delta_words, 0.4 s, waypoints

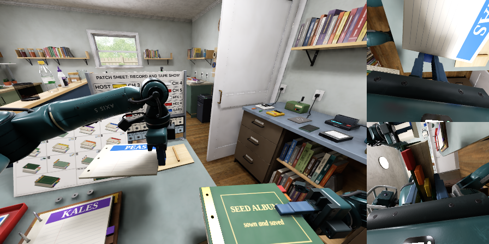R 228 325 176, -100 1 -5, 1 100 0, 27. L -66 274 310, 2 100 0, -5 0 100, 18. Base. Camera 473, 0 43 90, 100 0 0

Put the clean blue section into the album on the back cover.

R up 2 near 1 tipleft 1 close 12 L up 1 tipaway 0 close 10 B497510523
